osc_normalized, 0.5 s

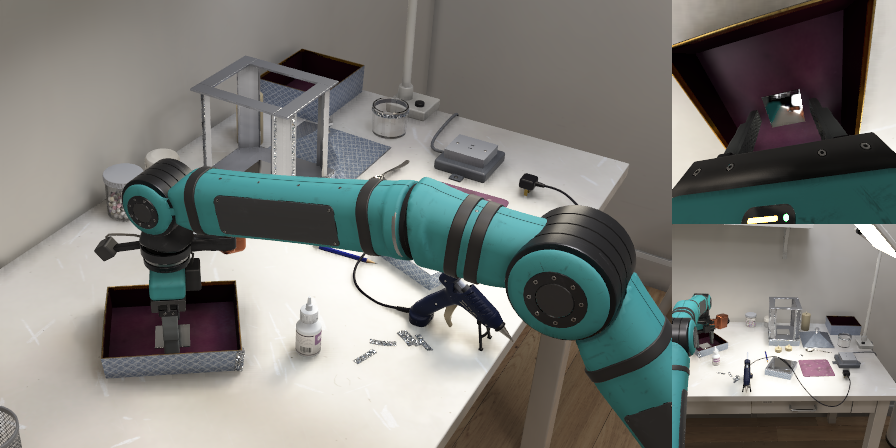R 1011 40 777, 0 0 -100, 60 -80 0, 68. Camera 263 940 1714, 40 -74 -54, -87 -50 4

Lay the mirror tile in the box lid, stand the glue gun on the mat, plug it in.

[-0.008, -0.012, 0.575, -0.001, 0.002, -0.090, -0.24]
